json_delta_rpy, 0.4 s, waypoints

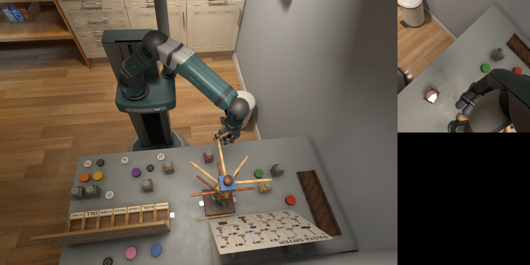R 408 385 310, 2 -60 -80, -2 80 -60, 21, tips 15 29 125, 21 65 126, 4 64 125. Base. Camera 841 231 1115, -51 7 -86, 9 100 3

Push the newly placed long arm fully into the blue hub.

{"arm": {"position": {"x": -24.1, "y": -16.8, "z": 7.9}, "rotation": {"roll": 0.2, "pitch": -0.2, "yaw": 0.1}, "thumb": {"thumb_x": -0.2, "thumb_y": 0.1, "thumb_z": 0.0}, "index": {"index_x": 0.0, "index_y": -0.1, "index_z": 0.0}, "middle": {"middle_x": 0.0, "middle_y": -0.1, "middle_z": 0.0}}}
